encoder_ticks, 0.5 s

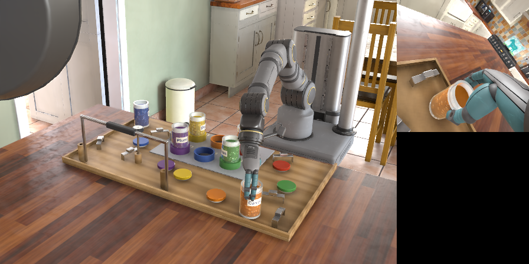R joints 6 39 17 70 -2 37 -15, 646 90 82, 0 -1 -100, 94 34 -1, 50, tips 13 10 104, 20 73 106, 5 72 105. Torso joints 534. Base. Camera 1581 474 705, -78 -46 -42, -51 86 2
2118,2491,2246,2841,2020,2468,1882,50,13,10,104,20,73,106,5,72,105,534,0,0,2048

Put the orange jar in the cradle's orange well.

2142,2396,2247,2877,2037,2518,1896,34,14,34,99,19,61,105,5,56,102,534,0,0,2048
